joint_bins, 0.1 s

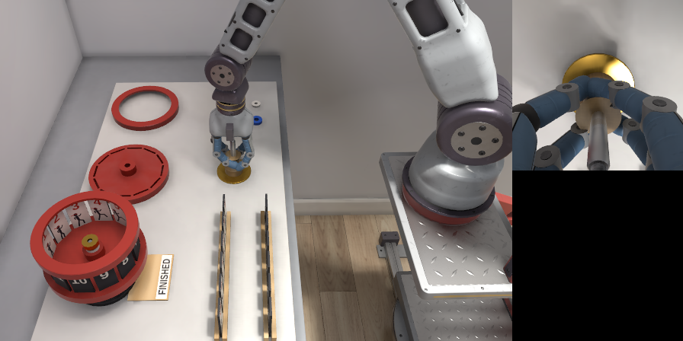R joints 18 31 124 0 25 166, 708 -144 61, 0 0 -100, -100 6 0, 0, tips 19 -10 147, 18 -2 142, -18 13 148, -18 5 141. Torso joints 411. Base. Camera 677 619 807, -2 -70 -72, -100 3 0

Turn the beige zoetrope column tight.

128 128 128 128 128 128 46 128 106 133 128 152 135 128 152 134 128 104 134 128 128 128 128
